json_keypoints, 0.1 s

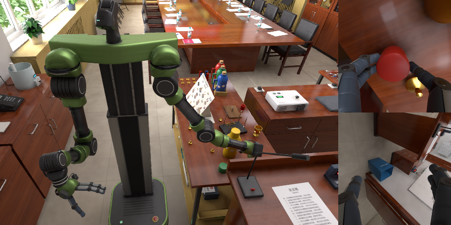R 459 -124 357, 25 76 -60, -28 65 70, 126, tips 0 -75 146, 12 74 147, -12 74 147. L 96 783 39, 0 0 -100, -90 44 0, 51, tips 0 33 144, 12 -35 146, -12 -35 147. Base. Camera 958 145 1217, -78 8 -62, 10 100 1
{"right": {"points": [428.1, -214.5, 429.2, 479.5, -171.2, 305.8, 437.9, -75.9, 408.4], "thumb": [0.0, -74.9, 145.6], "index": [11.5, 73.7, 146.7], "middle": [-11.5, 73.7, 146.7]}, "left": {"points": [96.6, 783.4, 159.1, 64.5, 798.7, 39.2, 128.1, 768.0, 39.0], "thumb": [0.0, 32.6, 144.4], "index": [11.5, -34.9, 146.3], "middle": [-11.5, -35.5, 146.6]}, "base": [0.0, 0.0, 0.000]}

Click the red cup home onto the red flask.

{"left": {"points": [96.8, 783.7, 161.5, 71.3, 795.8, 41.5, 121.6, 771.5, 41.4], "thumb": [0.0, 0.8, 132.4], "index": [11.5, -6.8, 138.4], "middle": [-11.5, -7.3, 138.6]}, "base": [0.1, 0.0, 0.000]}
